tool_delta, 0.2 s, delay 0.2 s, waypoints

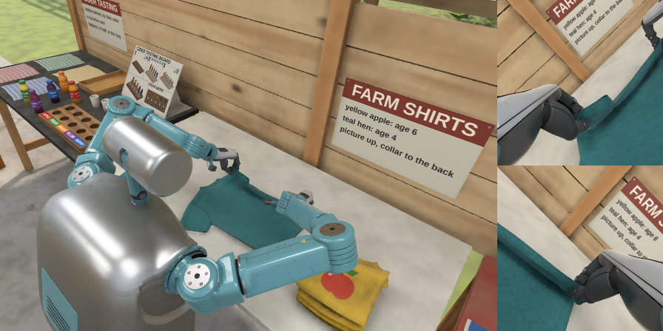R 234 855 879, 17 96 23, 57 -28 77, 0, tips 14 37 125, 21 49 125, 2 49 126. L -28 805 1033, 20 97 12, -74 23 -64, 0, tips 16 -43 122, 21 -56 125, 4 -53 123. Base. Camera 906, 3 60 80, 100 -4 0

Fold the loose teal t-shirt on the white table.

R500490503490500501500t504527489i498485494m502491495 L503528515505496495500t501487495i499512496m500502499 B499500500
